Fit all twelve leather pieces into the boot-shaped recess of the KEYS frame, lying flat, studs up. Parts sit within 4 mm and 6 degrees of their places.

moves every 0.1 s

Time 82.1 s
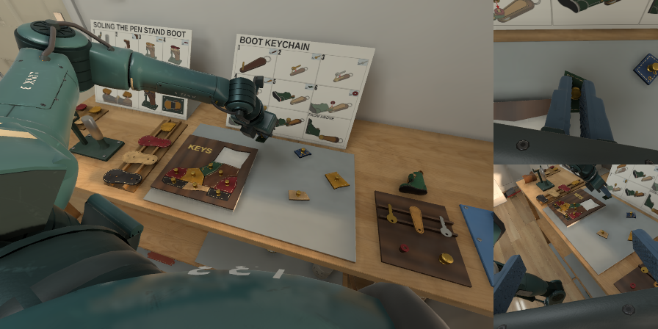C547 R586533259433536564568496573110e607529152 L511607380532583545582499443010e425535338 E532547

L488501494500530500500
L488501494500530500500
L488501494500529500500
L488501494500529500500
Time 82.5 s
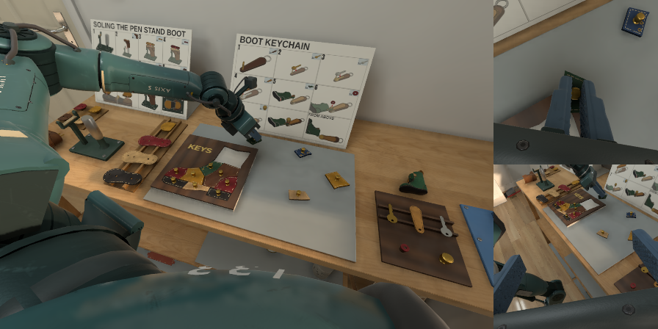C547 R586533259433536564568496573110e607529152 L506607377549583527549499413010e415535333 E532547

L489502493500529500500
L488503493500529500500
L488504493500530500500
L489506493500527500500
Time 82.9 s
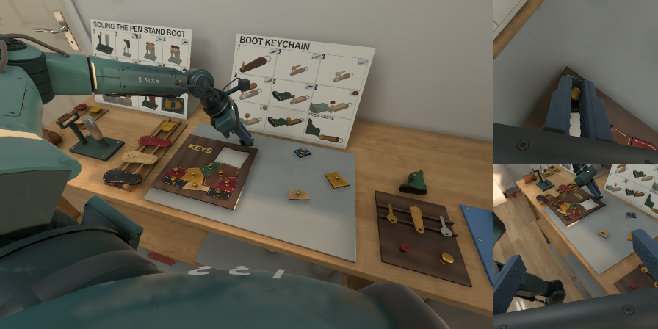C547 R586533259433536564568496573110e607529152 L501608374556583504507499400010e412538331 E532547

L491507494500523499500
L493508496500516500500
L495509497500510500500
L498506498501505500500
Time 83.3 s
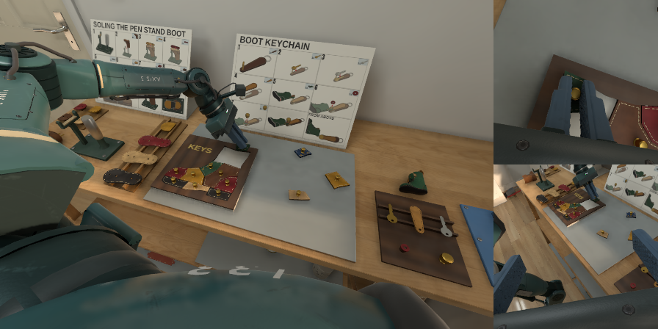C547 R586533259433536564568496573110e607529152 L497612372555583489482499402010e413541332 E532547

L500502500501502500500
hold
hold
hold
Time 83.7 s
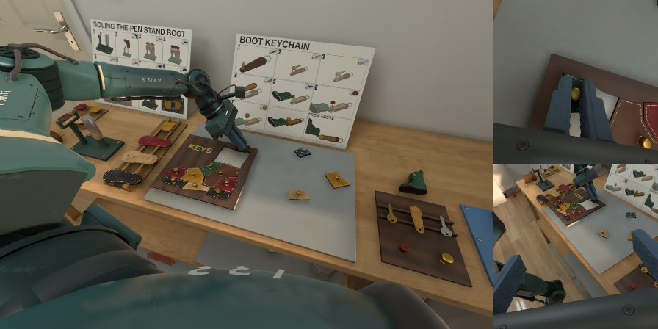C547 R586533259433536564568496573110e607529152 L497612372555583489480500402010e413541332 E532547

L500505500
L500510500499500501500
L500511500
L500509501e505500503
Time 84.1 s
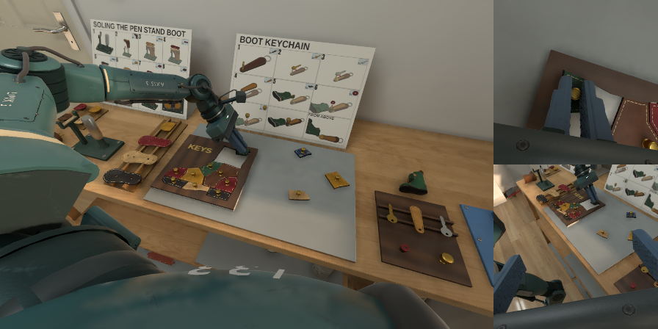C547 R586533259433536564568496573110e607529152 L497616372554583488480499402010e414543333 E532547

L500507501
L500505500
L501504500
L502503501
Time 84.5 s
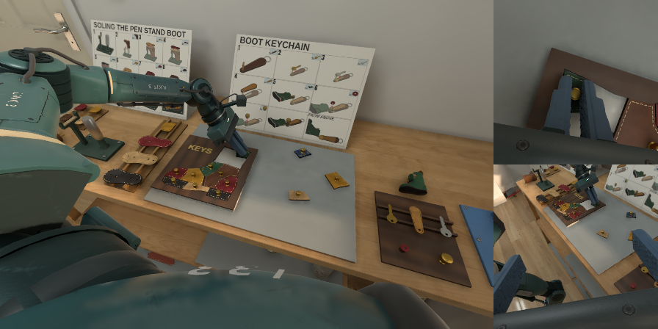C547 R586534259433536564568496573110e607529152 L498619373554583488480499402010e416543333 E532547

hold
hold
L500500500
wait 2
L500500500500500500515
hold
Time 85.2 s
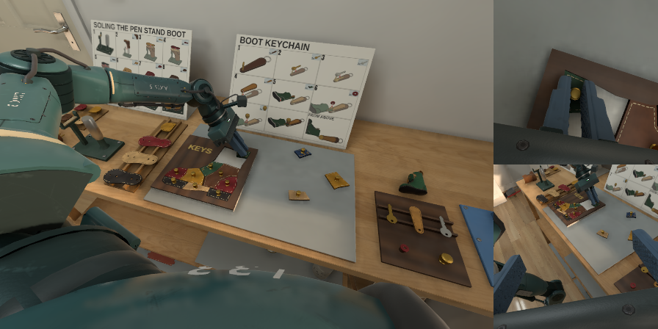C547 R586534259433536564568496573110e607529152 L498619373554583488480499402016e416543333 E532547

hold
hold
L500496500
L500487500
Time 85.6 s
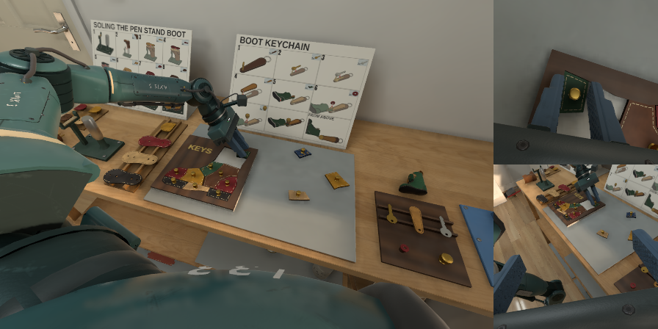C547 R586534259433536564568496573110e607529152 L498618373554583488480499402025e416543333 E532547

L503479497500497499500
L507475491500492499500
L512479484500487500500
L516486479500482499500
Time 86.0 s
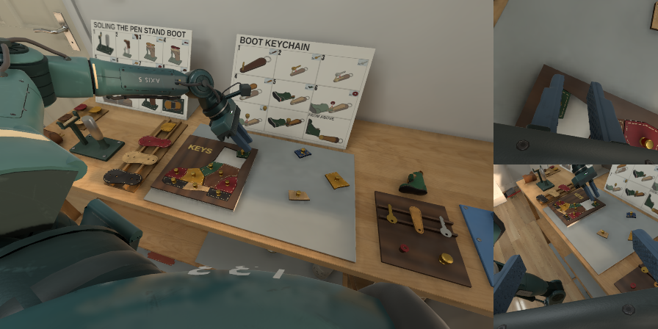C547 R586534259433536564568496573110e607529152 L502608368556583497495500400025e412539331 E532547

L518494476500479499500
L518498476500479498500
L518500476500480498500
L517501476500480499500
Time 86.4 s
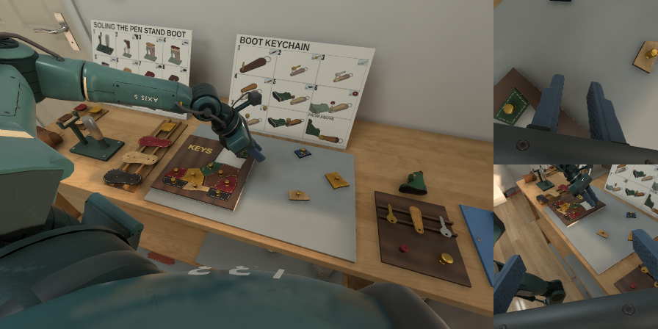C547 R586534259433536564568496573110e607529152 L510607357556581514525500403025e410537330 E532547

L517501476500479499500
L518501476500479498500
L519500476501478498500
L519501475501477498500
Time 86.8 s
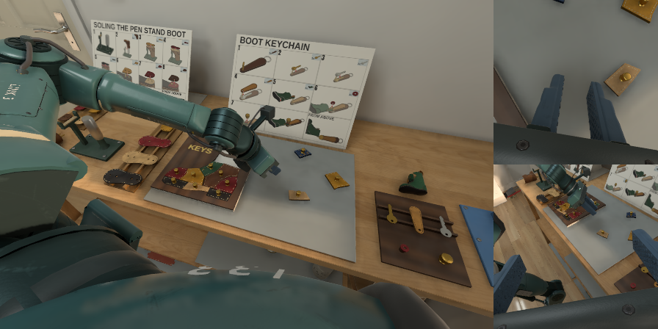C547 R586534259433536564568496573110e607529152 L518607346550580532555499416025e417539334 E532547

L519501475501477498500
L519501475501478498500e548513516
L519502476502478498500
L517505479502480499500
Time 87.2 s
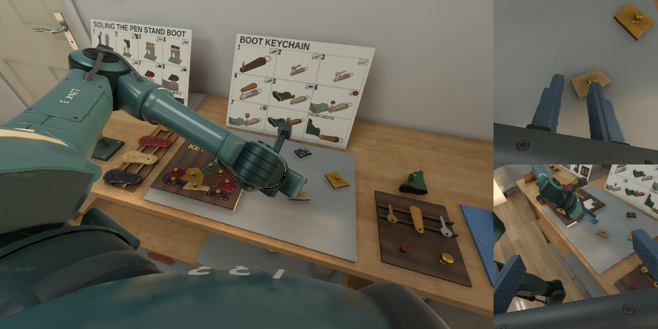C547 R586533259433536564568496573110e607529152 L526608335539578549579499439025e437545341 E532547

L515507483501484499500
L511509491500489499500
L507510497500494500500
L503506500
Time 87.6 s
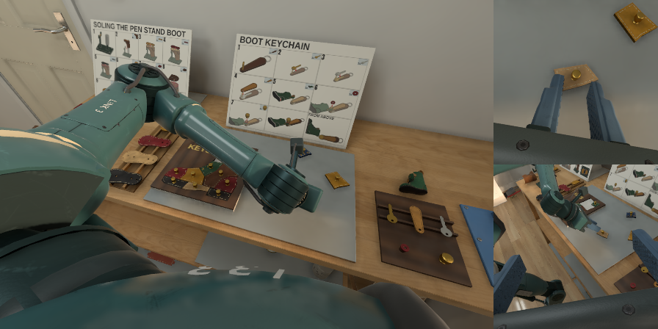C547 R586533259433536564568496573110e607529152 L531612331532578554587499451025e451552342 E532547

L501502500500499500500
hold
L500500500
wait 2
L503508506
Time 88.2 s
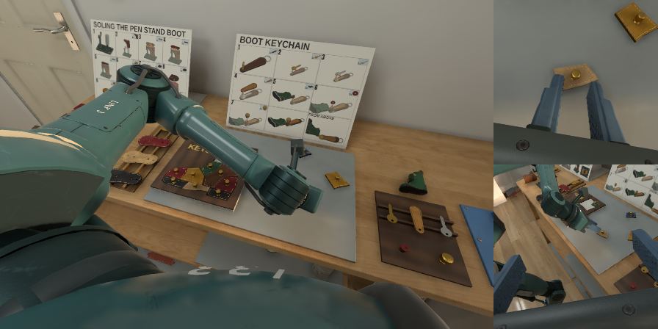C547 R586533259433536564568496573110e607529152 L531612332532578554587498451025e452552342 E532547

L507516512e504503499
L508518512
L506515510
L504511506
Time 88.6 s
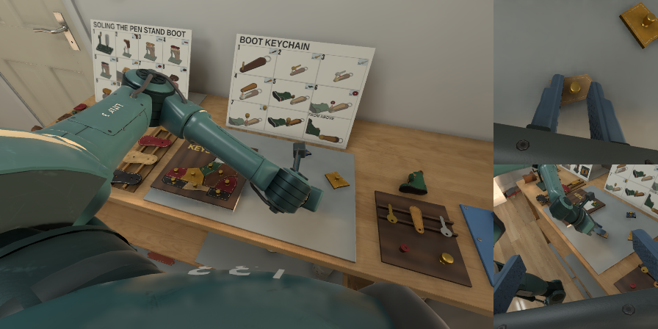C547 R586534259433536564568496573110e607529152 L534619336532578555587499451025e453554342 E532547

L502506504
L501502502
hold
L500500500500500501475
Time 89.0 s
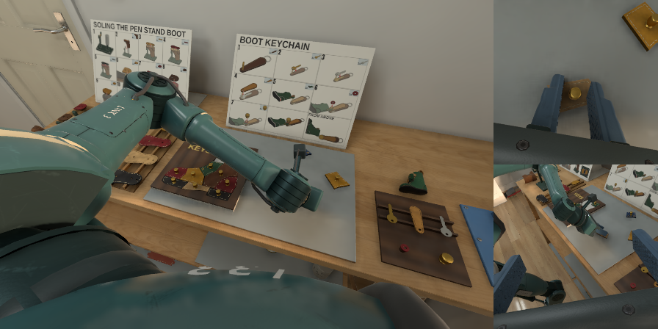C547 R586533259433536564568496573110e607529152 L534620338532578554587498451025e453555342 E532547

hold
hold
hold
hold
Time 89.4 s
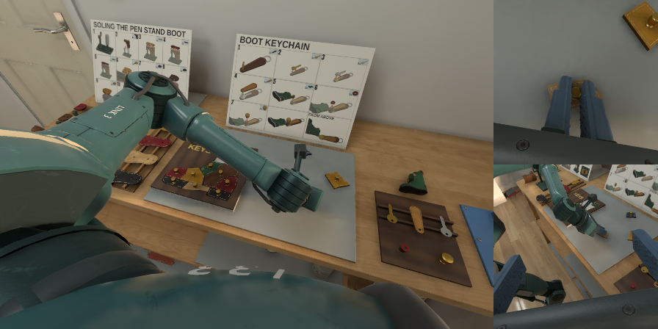C547 R586533259433536564568496573110e607529152 L534620338531578554587499451010e454555342 E532547

hold
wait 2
L500492499
L499483500
L496475504500501500500
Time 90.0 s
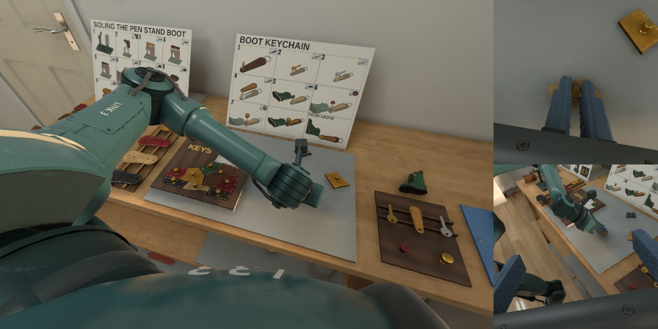C547 R586534259433536564568496573110e607529152 L534615338531578554587499451010e453553342 E532547

L490472508500503500500
L480477517500504500500e465478501
L471485524500506499500
L465493528500507500500
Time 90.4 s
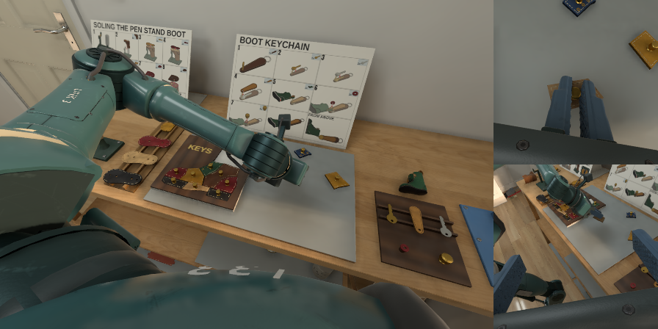C547 R586534259433536564568496573110e607529152 L524607346536578552583499444010e438545342 E532547

L464498529500507500500
L464500529500508500500
L464501529500508500500e451492478
L464500529500507500500e457491477
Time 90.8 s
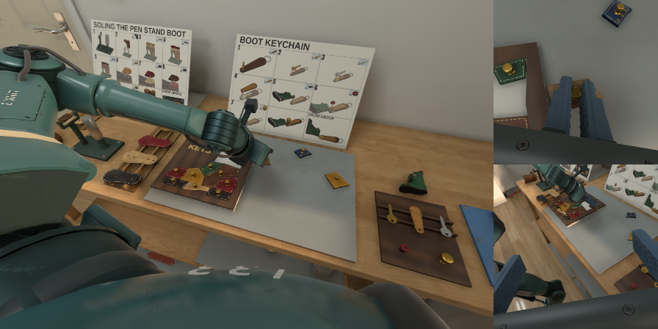C547 R586534259433536564568496573110e607529152 L508607359542578548576499435010e415542333 E532547

L464500529500507500500e464493477
L464501529500507500500e468495477
L465502528500507500500e474497480
L469505524500507500500
